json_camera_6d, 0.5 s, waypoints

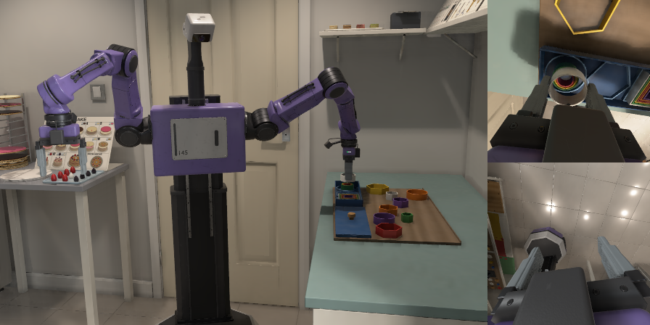R -486 21 1335, 2 98 20, -99 5 -14, 94. L 441 53 2086, 2 98 19, -17 19 -97, 61. Camera 1344, -2 -98 -20
{"right": {"position": [-0.486, 0.021, 1.335], "rotation": [0.145, 0.197, -0.970, -0.989, 0.052, -0.137], "gripper": 0.094}, "left": {"position": [0.441, 0.053, 2.086], "rotation": [0.984, 0.011, -0.175, -0.174, 0.188, -0.967], "gripper": 0.061}}

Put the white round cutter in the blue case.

{"right": {"position": [-0.485, 0.022, 1.334], "rotation": [0.146, 0.197, -0.969, -0.989, 0.051, -0.139], "gripper": 0.094}, "left": {"position": [0.440, 0.057, 2.094], "rotation": [0.986, 0.010, -0.167, -0.166, 0.198, -0.966], "gripper": 0.052}}
